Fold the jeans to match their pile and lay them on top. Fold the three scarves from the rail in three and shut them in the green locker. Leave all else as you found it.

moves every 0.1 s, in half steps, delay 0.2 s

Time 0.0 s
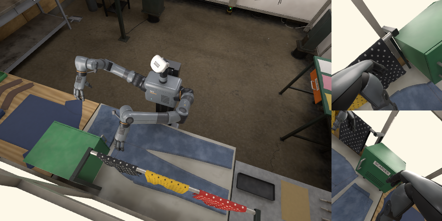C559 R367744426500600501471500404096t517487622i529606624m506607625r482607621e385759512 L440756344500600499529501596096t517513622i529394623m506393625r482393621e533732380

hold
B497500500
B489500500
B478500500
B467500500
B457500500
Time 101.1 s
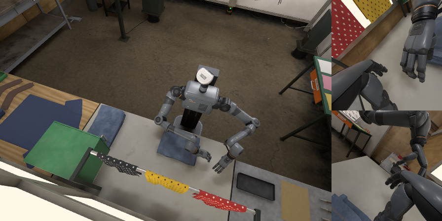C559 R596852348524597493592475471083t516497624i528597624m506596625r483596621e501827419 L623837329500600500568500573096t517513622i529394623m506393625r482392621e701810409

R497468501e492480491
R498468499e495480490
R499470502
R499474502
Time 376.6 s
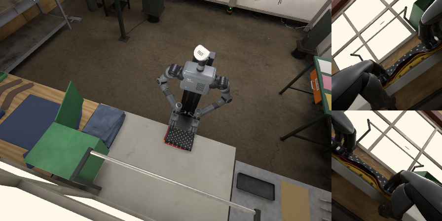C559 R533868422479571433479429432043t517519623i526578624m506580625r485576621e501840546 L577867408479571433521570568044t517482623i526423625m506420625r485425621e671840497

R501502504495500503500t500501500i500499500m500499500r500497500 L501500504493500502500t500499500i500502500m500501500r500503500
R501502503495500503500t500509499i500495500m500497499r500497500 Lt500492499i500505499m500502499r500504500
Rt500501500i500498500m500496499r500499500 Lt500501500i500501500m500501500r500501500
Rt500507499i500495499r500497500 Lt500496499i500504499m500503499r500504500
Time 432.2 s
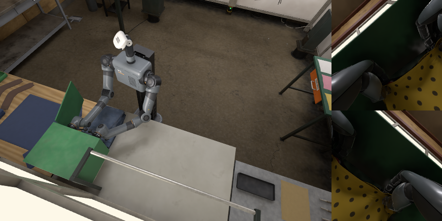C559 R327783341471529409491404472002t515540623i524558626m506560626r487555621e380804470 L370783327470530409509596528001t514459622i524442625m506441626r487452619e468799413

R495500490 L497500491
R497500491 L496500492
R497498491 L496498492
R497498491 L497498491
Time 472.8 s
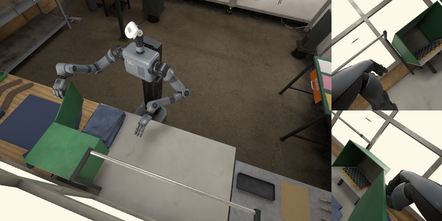C559 R314766432497589455493454411000t515543622i524554625m506552625r487552621e347792536 L462800381477582447533558575096t517513622i529396624m506393625r482393621e552798476

R542500501498506499500
R542500499498506499500
R542502499500506500500
R543500497500506500500
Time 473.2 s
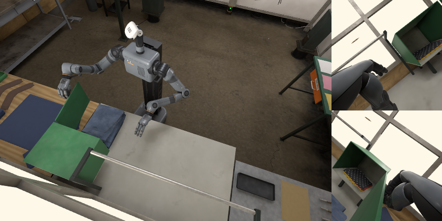C559 R322766432495589454489454412000t515543622i524553625m506552625r487552621e349795537 L462800381477582447533558575096t517513622i529396624m506393625r482393621e552798476

R544500495498506499500
R544500494497506501500
R544500494499506502500
R545500492500506500500
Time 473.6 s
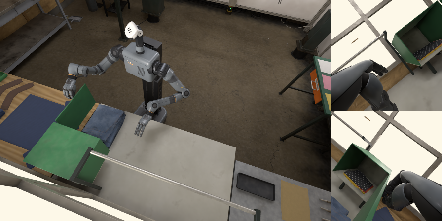C559 R332767432493588454485453413000t515543622i524553625m506552625r487552621e352798537 L462800381477582447533558575096t517513622i529396624m506393625r482393621e552798476

R544500489498506499500
R544500489498506499500
R544500487497506501500
R543500485497506501500
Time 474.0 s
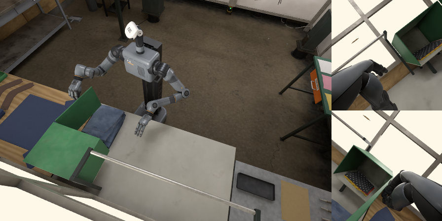C559 R341767430490588453481452414000t515543622i524553625m506552625r487552621e354800536 L462800381477582447533558575096t517513622i529396624m506393625r482393621e552798476

R544502483
R542502480498502499500
R543500478497502501500
R541500478497502501500
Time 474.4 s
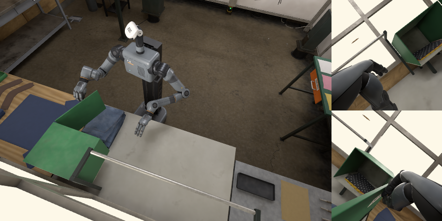C559 R351767426487587452478451416000t515543622i524553625m506552625r487552621e357802532 L462800381477582447533558575096t517513622i529396624m506393625r482393621e552798476

R542502476497502501500
R542502474497502501500
R540502473496502501500
R539502471
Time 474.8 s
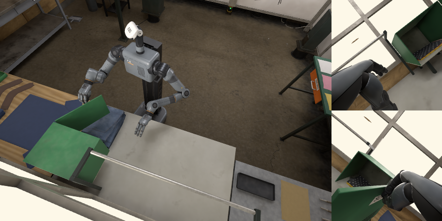C559 R360767421486586451477449417000t515543622i524553625m506552625r487552621e359802527 L462800381477582447533558575096t517513622i529396624m506393625r482393621e552798476

R537504470497500501500
R536504468496500501500
R537504466496502501500
R535502463496500501500
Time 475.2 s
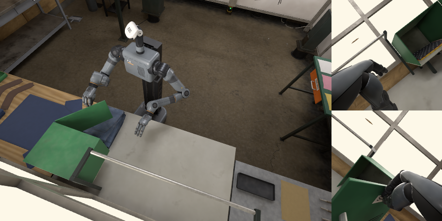C559 R368768415485585449476447419000t515543622i524553625m506552625r487552621e362802521 L462800381477582447533558575096t517513622i529396624m506393625r482393621e552798476

R531502462495500503500
R530502461495500503500
R528504461493500502500
R523502461
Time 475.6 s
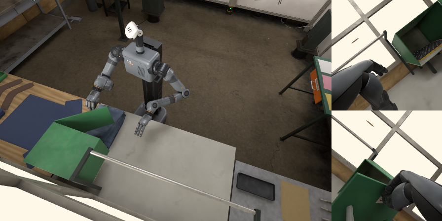C559 R376768407483583446476444421000t515543622i524553625m506552625r487552621e366802514 L462800381477582447533558575096t517513622i529396624m506393625r482393621e552798476

R521504463494500500500
R520504465493500502500
R518504464493500502500
R514502465495498503500
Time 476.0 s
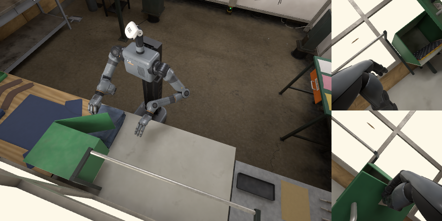C559 R381769398483580443476440423000t515543622i524553625m506552625r487552621e369801509 L462800381477582447533558575096t517513622i529396624m506393625r482393621e552798476

R513502466496498501500
R511502468496500501500
R509504467496500501500t500501499
R508504469496500501500
